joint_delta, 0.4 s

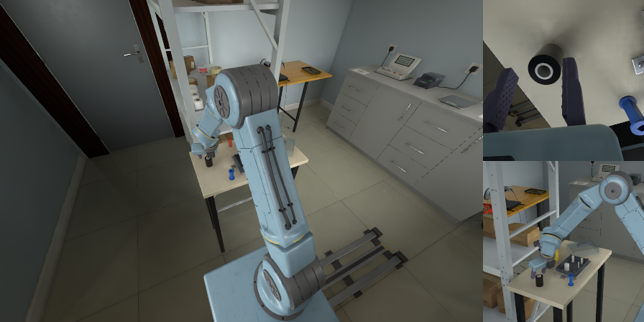R joints -5 30 4 109 -32 28 -143, 596 43 64, 33 -9 -94, -28 -96 0, 49. Torso joints 471. Camera 14 152 610, 64 -28 -71, -40 -92 0

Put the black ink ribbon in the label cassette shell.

R485523484509493464533500
